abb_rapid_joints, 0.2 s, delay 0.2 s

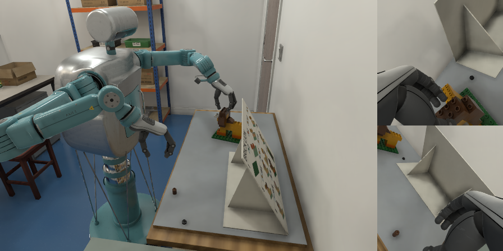R joints 119 104 -94 137 85 -68 20, 372 -371 223, 1 0 -100, 97 26 0, 43, tips 15 18 124, 21 76 125, 4 76 126. L joints 93 38 -83 108 55 -72 57, 556 113 172, 1 -1 -100, -96 26 -2, 32, tips 15 -21 124, 21 -68 125, 4 -69 125. Torso joints 269. Base. Camera 601 -991 659, -18 87 -47, 98 18 -4
T_ROB_R: MoveAbsJ [118.8,104.0,-94.5,137.0,85.2,-68.2,19.7], vmax, fine, tool0;
T_ROB_R: g_MoveTo 43.3;
T_ROB_R: Set_thumb [15.2,17.6,124.4];
T_ROB_R: Set_index [20.9,75.9,125.2];
T_ROB_R: Set_middle [3.6,75.9,125.6];
T_ROB_L: MoveAbsJ [93.0,38.5,-82.8,107.8,55.4,-72.4,57.4], vmax, fine, tool0;
T_ROB_L: g_MoveTo 32.3;
T_ROB_L: Set_thumb [14.6,-21.2,124.1];
T_ROB_L: Set_index [20.9,-68.1,125.2];
T_ROB_L: Set_middle [3.9,-68.8,125.0];
Set_torso [268.9];
Set_base [0.0,0.0,0.0];

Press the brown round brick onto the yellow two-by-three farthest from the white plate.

T_ROB_R: MoveAbsJ [118.7,104.0,-94.5,137.1,85.1,-68.1,19.9], vmax, fine, tool0;
T_ROB_R: g_MoveTo 43.9;
T_ROB_R: Set_thumb [15.3,17.4,124.5];
T_ROB_R: Set_index [20.9,76.6,125.3];
T_ROB_R: Set_middle [3.7,76.0,125.6];
T_ROB_L: MoveAbsJ [95.4,33.7,-82.0,108.5,56.3,-77.0,61.2], vmax, fine, tool0;
T_ROB_L: g_MoveTo 40.5;
T_ROB_L: Set_thumb [14.6,-17.8,124.1];
T_ROB_L: Set_index [20.9,-73.9,125.2];
T_ROB_L: Set_middle [3.9,-73.7,125.0];
Set_base [-0.1,-0.3,0.0];
